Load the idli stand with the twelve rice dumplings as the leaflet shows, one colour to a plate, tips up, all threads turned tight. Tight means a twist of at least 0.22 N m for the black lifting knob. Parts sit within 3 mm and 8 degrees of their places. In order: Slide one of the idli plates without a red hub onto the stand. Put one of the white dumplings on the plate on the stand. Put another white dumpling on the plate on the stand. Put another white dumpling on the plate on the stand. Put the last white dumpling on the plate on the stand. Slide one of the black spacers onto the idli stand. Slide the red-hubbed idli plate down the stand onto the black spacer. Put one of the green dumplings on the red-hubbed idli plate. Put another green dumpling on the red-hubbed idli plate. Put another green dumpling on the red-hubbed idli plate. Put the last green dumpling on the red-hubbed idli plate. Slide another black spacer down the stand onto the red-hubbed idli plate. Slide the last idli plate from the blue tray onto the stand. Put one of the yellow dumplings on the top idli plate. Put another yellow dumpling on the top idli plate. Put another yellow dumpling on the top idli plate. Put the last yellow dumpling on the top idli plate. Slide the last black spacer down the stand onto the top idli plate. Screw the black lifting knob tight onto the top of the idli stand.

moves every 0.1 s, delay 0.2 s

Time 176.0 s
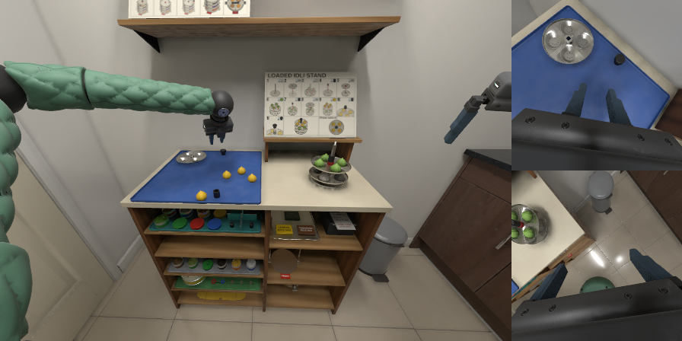C530 R617532332516594530588500452110e687517225 L449569438472582550587500550035e359508341

L454512522501493501500e492514500
L455512521501493501500e494512500
L456513521501493500500e496514502
L459513520500493500500e495520504
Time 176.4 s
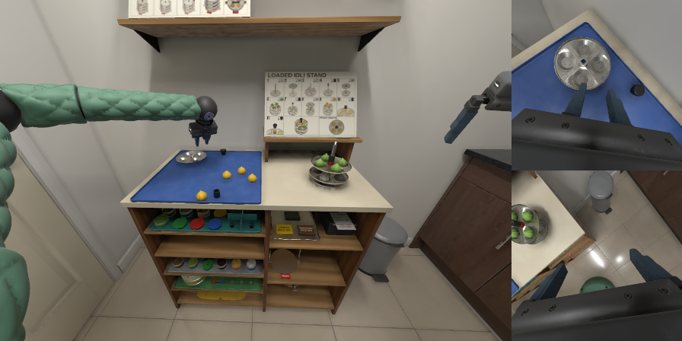C530 R617532332516594530588500452110e687517224 L429575448466582546581500559035e353516339

L468515515500495500500e496524506
L483518508
L495513502501499500500
L500504499
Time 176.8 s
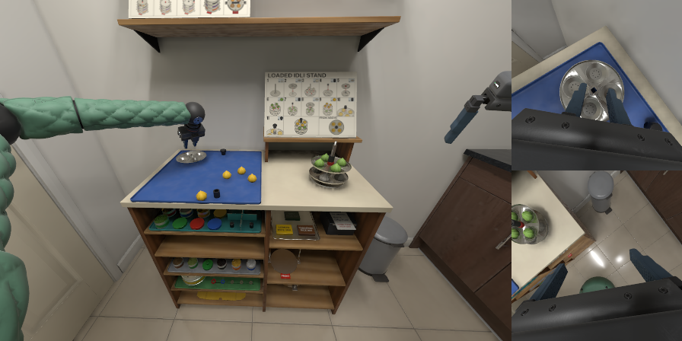C530 R617532332516594530588500452110e687517224 L413582456462582542575500566035e350524339

hold
hold
hold
hold
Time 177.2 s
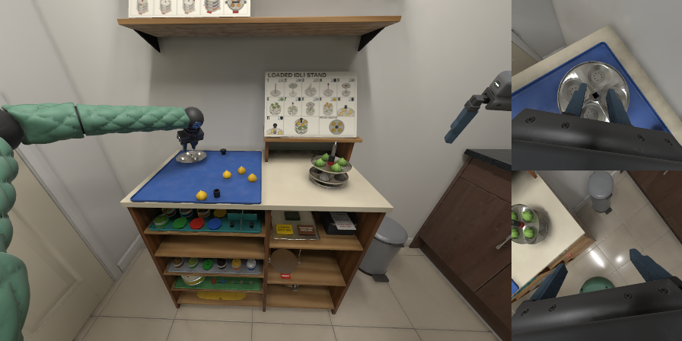C530 R617532331516594530588500452110e687517224 L413585457462582543575500567035e350525339

hold
L501499499
hold
L501498499
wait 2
